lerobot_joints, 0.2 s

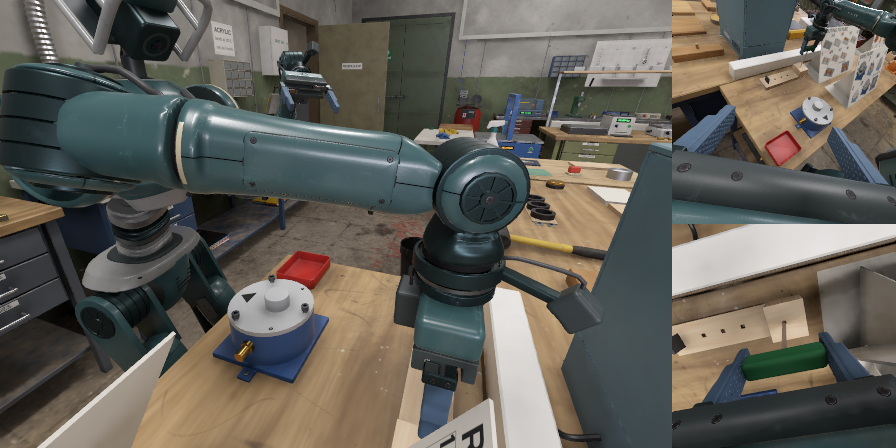R joints 104 39 -119 50 -69 82 19, 598 -392 168, 1 -1 -100, -20 -98 1, 79. L joints 41 67 5 134 -69 77 8, 348 193 394, 45 -74 -50, -83 -56 8, 110. Torso joints 439. Base. Camera 534 -627 443, -14 90 -40, 99 16 0
{"right_j1.pos": 104.3, "right_j2.pos": 38.5, "right_j3.pos": -118.8, "right_j4.pos": 49.8, "right_j5.pos": -69.1, "right_j6.pos": 82.3, "right_j7.pos": 18.5, "right_grip.pos": 72, "left_j1.pos": 41.1, "left_j2.pos": 66.8, "left_j3.pos": 5.3, "left_j4.pos": 133.7, "left_j5.pos": -69.0, "left_j6.pos": 76.8, "left_j7.pos": 7.6, "left_grip.pos": 100, "t1.pos": 438.9, "forward.pos": 0.0, "left.pos": 0.0, "turn_left.pos": 0.0}

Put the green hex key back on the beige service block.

{"right_j1.pos": 103.8, "right_j2.pos": 38.5, "right_j3.pos": -118.7, "right_j4.pos": 49.8, "right_j5.pos": -69.2, "right_j6.pos": 81.7, "right_j7.pos": 18.5, "right_grip.pos": 63, "left_j1.pos": 41.1, "left_j2.pos": 66.8, "left_j3.pos": 5.3, "left_j4.pos": 133.7, "left_j5.pos": -69.0, "left_j6.pos": 76.8, "left_j7.pos": 7.6, "left_grip.pos": 100, "t1.pos": 438.9, "forward.pos": 0.0, "left.pos": 0.1, "turn_left.pos": 0.0}
